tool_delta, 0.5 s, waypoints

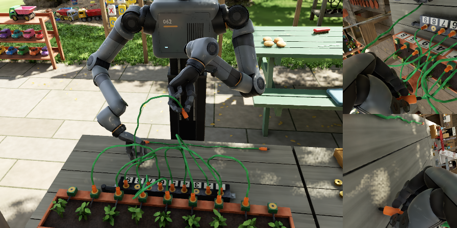R -176 839 899, 5 83 -55, 99 1 11, 6, tips 17 36 123, 25 60 125, 6 56 125, -13 40 65. L 20 509 782, 4 46 -89, 91 -39 -16, 4, tips 16 -36 124, 24 -57 125, 6 -56 125, -14 -43 56. Base. Camera 879, -2 56 83, 100 4 0

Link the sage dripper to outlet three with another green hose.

R490502487501497502494t502519493i499491497m500491496r500500494 L519519520502503495496t504474489i499515494m500512494r500501501 B500500500
